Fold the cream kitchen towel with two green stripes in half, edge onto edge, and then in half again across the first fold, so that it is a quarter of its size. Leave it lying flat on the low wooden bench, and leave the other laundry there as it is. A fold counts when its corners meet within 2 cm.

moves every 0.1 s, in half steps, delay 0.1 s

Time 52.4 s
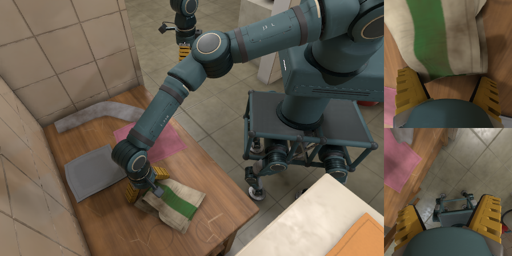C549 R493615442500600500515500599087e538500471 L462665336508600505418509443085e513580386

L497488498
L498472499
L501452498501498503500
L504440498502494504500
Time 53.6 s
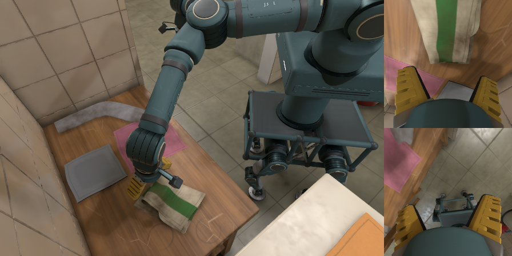C549 R493615442500600500515500599087e538500471 L467642331485598513437500422085e509560394

L507490497504492505500
hold
hold
hold
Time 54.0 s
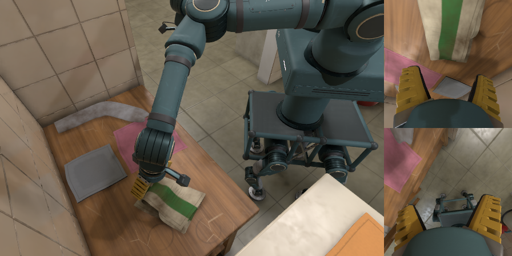C549 R493615442500600500515500599087e538500471 L469640330479597514443500418079e509557394

hold
L493510496495498492481e502520504
L485524493491494485460
L479534492486490480460
L477538491485490479460
L479540492486490480460
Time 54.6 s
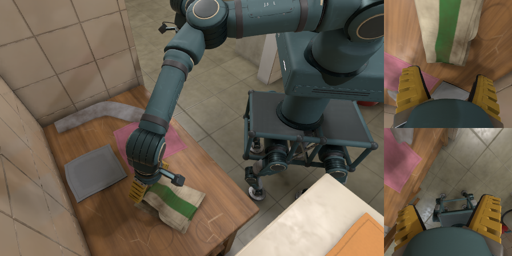C549 R493615442500600500515500599087e538500471 L466645329489599507447500415071e510564393

L481540493490492482460
L487536494495494490476
L491534499498498496500
L495532501e506526490
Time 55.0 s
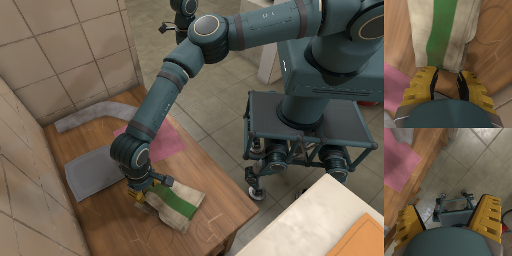C549 R493615442500600500515500599087e538500471 L462652328500600501451500413020e511571388

L493530500
L492526502
L490524501
L492522502
